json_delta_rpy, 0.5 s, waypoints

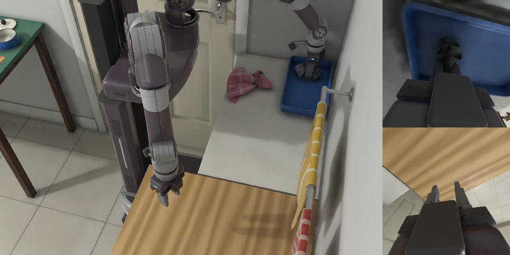R 211 -501 953, 0 -1 -100, -41 -91 1, 40. L 568 298 829, 0 0 -100, -1 -100 0, 19. Base. Camera 504 -1157 2070, -20 63 -75, 96 26 -4

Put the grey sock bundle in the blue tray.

{"right": {"position": {"x": 0.1, "y": 0.1, "z": 0.0}}, "left": {"position": {"x": 1.3, "y": 0.4, "z": -4.1}, "rotation": {"roll": -0.1, "pitch": -0.5, "yaw": 0.0}, "grip": 0.57}, "base": {"forward": 0.1, "left": 0.0, "turn_left": 0.0}}
